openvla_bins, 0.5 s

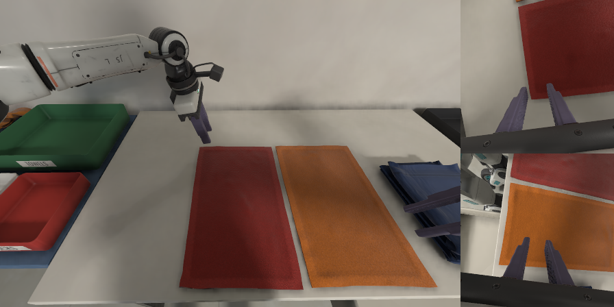R 345 120 333, -31 54 79, 2 -82 57, 31. L -73 -61 571, 19 58 79, 1 80 -59, 39. Base. Head 0 46. Camera 1284, 0 -70 -72

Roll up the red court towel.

137 122 144 128 129 157 61 128 128 128 128 128 128 77 128 128 128 128 128
